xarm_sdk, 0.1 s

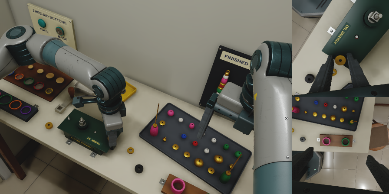R 523 -475 292, 0 0 -100, 0 -100 0, 128. L 496 -144 61, 0 0 -100, 64 77 0, 33. Camera 136 -456 822, 57 32 -76, 55 -83 7
right.set_servo_cartesian([523.2, -474.6, 292.4, -179.9, 0.1, 0.0])
right.set_gripper_position(850)
left.set_servo_cartesian([496.2, -144.5, 60.9, 180.0, 0.0, 140.6])
left.set_gripper_position(216)

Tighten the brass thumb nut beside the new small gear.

right.set_servo_cartesian([523.0, -474.5, 292.4, -180.0, 0.1, 0.0])
left.set_servo_cartesian([496.2, -144.4, 60.9, 179.9, 0.0, 175.1])
